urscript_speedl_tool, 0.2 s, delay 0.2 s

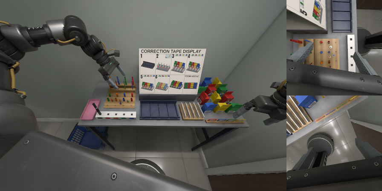R 478 387 197, 0 100 0, 96 0 -27, 110. L -138 370 438, 46 88 -9, -24 2 -97, 110. Camera 597, 0 76 65, 100 0 0

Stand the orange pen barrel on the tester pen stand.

speedl(in_tool([0.000, 0.000, 0.000, 0.00, 0.00, 0.00]), a=5) # right
rq_move(0) # right
speedl(in_tool([-0.096, 0.004, -0.075, 0.01, -0.55, -0.18]), a=5) # left
rq_move(0) # left
